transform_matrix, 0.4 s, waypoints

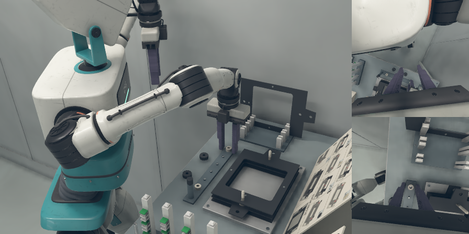R 446 89 10, 0 0 -100, 86 -51 0, 36. L 225 120 269, 0 0 -100, 0 100 0, 48. Base. Camera 348 -1000 828, -5 84 -53, 100 2 -6
right matrix: 0.508 0.861 0.004 0.446 0.861 -0.508 -0.001 0.089 0.001 0.004 -1.000 0.010; gripper: 0.036
left matrix: -1.000 0.000 -0.003 0.225 0.000 1.000 0.000 0.120 0.003 0.000 -1.000 0.269; gripper: 0.048
base: 0.000 0.000 0.000

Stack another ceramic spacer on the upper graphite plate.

right matrix: 0.508 0.862 0.004 0.446 0.862 -0.508 0.003 0.089 0.004 0.002 -1.000 0.010; gripper: 0.009
left matrix: -1.000 0.000 0.000 0.225 0.000 1.000 -0.001 0.120 0.000 -0.001 -1.000 0.269
